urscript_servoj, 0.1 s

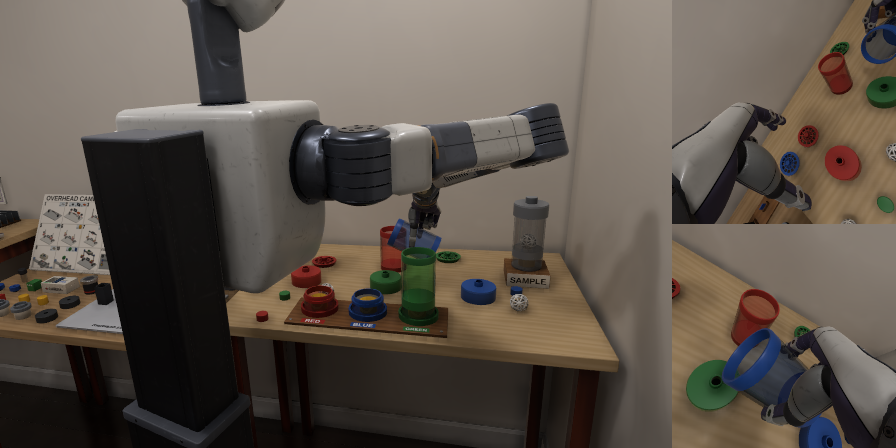R joints 93 38 -114 98 56 -41 71, 610 -113 966, -3 14 -99, 98 20 0, 75, tips 15 3 125, 23 95 127, 6 92 125, -10 41 57, -22 41 51. L joints 75 66 -70 126 62 -71 47, 507 222 1094, 3 -1 -100, -96 26 -3, 96, tips 15 10 124, 24 -103 125, 6 -104 125, -10 -40 66, -21 -39 59. Torso joints 770. Base. Camera -520 -517 1391, 83 47 -30, 48 -87 -5
servoj([1.6226, 0.6663, -1.9846, 1.7076, 0.9757, -0.7226, 1.2347]) # right
rq_move(56) # right
set_thumb([0.015, 0.003, 0.125]) # right
set_index([0.023, 0.095, 0.127]) # right
set_middle([0.006, 0.092, 0.125]) # right
set_ring([-0.010, 0.041, 0.057]) # right
set_little([-0.022, 0.041, 0.051]) # right
servoj([1.3141, 1.1452, -1.2251, 2.1939, 1.0743, -1.2327, 0.8130]) # left
rq_move(0) # left
set_thumb([0.015, 0.010, 0.124]) # left
set_index([0.024, -0.103, 0.125]) # left
set_middle([0.006, -0.104, 0.125]) # left
set_ring([-0.010, -0.040, 0.066]) # left
set_little([-0.021, -0.039, 0.059]) # left
set_torso([0.770])
set_base([0.000, 0.000, 0.0000])

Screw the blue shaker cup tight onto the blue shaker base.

servoj([1.6303, 0.7467, -2.0029, 1.7011, 1.3427, -0.4896, 0.8154]) # right
rq_move(95) # right
set_thumb([0.016, 0.034, 0.121]) # right
set_index([0.022, 0.088, 0.128]) # right
set_middle([0.006, 0.076, 0.124]) # right
set_ring([-0.010, 0.042, 0.057]) # right
set_little([-0.021, 0.041, 0.052]) # right
servoj([1.3134, 1.1453, -1.2257, 2.1921, 1.0741, -1.2320, 0.8114]) # left
set_thumb([0.015, 0.010, 0.123]) # left
set_index([0.024, -0.104, 0.125]) # left
set_middle([0.006, -0.103, 0.125]) # left
set_ring([-0.010, -0.040, 0.065]) # left
set_base([0.000, 0.000, 0.0002])
